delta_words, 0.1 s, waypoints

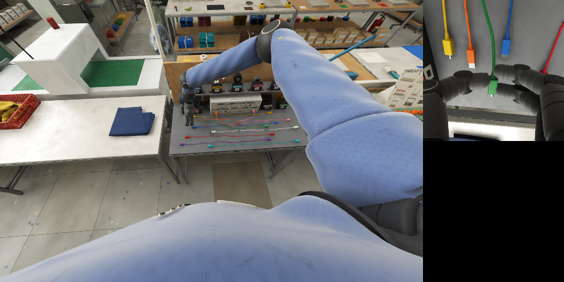R -164 820 667, -12 99 2, 9 3 -100, 6, tips 0 -16 158, 15 9 159, -15 15 159. Base. Camera 878, 0 85 52, 100 0 0

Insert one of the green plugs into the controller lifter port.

R right 127 up 37 away 1 tipnear 1 cw 26 tipright 1 close 6t500512493i500489494m500489494 B500500501
